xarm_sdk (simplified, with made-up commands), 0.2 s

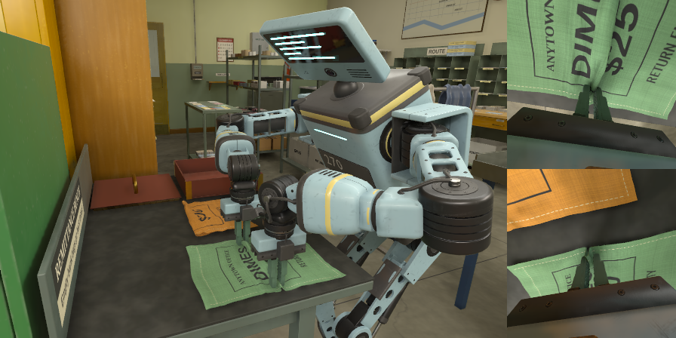R 463 52 14, 0 0 -100, -100 0 0, 9. L 450 253 14, 0 0 -100, -100 0 0, 9. Base. Camera 734 831 468, -34 -89 -29, -93 36 1
right.set_servo_cartesian([463.3, 51.6, 13.5, -180.0, 0.1, -89.9])
right.set_gripper_position(72)
left.set_servo_cartesian([450.4, 252.5, 13.5, -179.9, 0.1, -90.3])
left.set_gripper_position(70)
base.move(0.0, 0.0, 0.0)

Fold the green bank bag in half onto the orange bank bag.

right.set_servo_cartesian([463.4, 50.5, 8.5, -180.5, 0.0, -90.4])
right.set_gripper_position(37)
left.set_servo_cartesian([449.8, 253.6, 9.5, -179.9, 0.1, -91.0])
left.set_gripper_position(38)
base.move(-0.1, -0.2, 0.0)
